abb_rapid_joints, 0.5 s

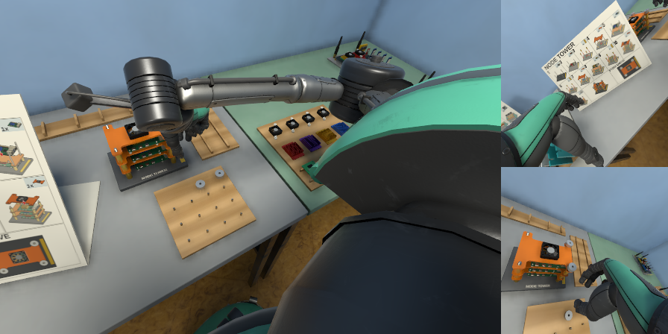R joints 65 58 -64 134 38 -115 106, 422 -224 125, 2 -2 -100, 69 -72 3, 31, tips 15 24 124, 23 70 125, 6 70 125, -10 40 66, -21 39 59. L joints 59 116 -50 126 116 -48 -17, 383 372 213, 0 0 -100, -88 48 0, 96, tips 15 12 123, 21 -106 124, 4 -106 125, -13 -107 122, -28 -104 102. Torso joints 237. Base. Head -46 46. Camera 111 -58 483, 38 -50 -78, -71 -70 9
T_ROB_R: MoveAbsJ [64.8,57.7,-64.5,134.3,38.0,-114.6,106.1], vmax, fine, tool0;
T_ROB_R: g_MoveTo 30.8;
T_ROB_R: Set_thumb [14.9,23.9,124.1];
T_ROB_R: Set_index [23.4,69.7,125.4];
T_ROB_R: Set_middle [5.8,69.8,125.5];
T_ROB_R: Set_ring [-9.7,40.2,65.9];
T_ROB_R: Set_little [-21.1,38.9,59.4];
T_ROB_L: MoveAbsJ [59.0,115.9,-50.4,126.5,115.5,-48.1,-17.4], vmax, fine, tool0;
T_ROB_L: g_MoveTo 96.0;
T_ROB_L: Set_thumb [15.1,12.0,123.1];
T_ROB_L: Set_index [21.1,-105.7,124.2];
T_ROB_L: Set_middle [4.0,-106.2,125.3];
T_ROB_L: Set_ring [-12.5,-106.9,121.5];
T_ROB_L: Set_little [-28.1,-104.4,102.2];
Set_torso [237.4];
Set_base [0.0,0.0,0.0];
Set_head [-45.8,46.1];

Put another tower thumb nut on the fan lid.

T_ROB_R: MoveAbsJ [55.0,61.7,-70.9,139.0,27.6,-109.7,112.7], vmax, fine, tool0;
T_ROB_R: g_MoveTo 31.0;
T_ROB_R: Set_thumb [15.6,24.0,123.9];
T_ROB_R: Set_middle [5.8,69.6,125.2];
T_ROB_R: Set_ring [-9.8,40.1,65.6];
T_ROB_R: Set_little [-20.9,39.7,58.6];
T_ROB_L: MoveAbsJ [58.9,115.8,-50.4,126.5,115.4,-48.0,-17.4], vmax, fine, tool0;
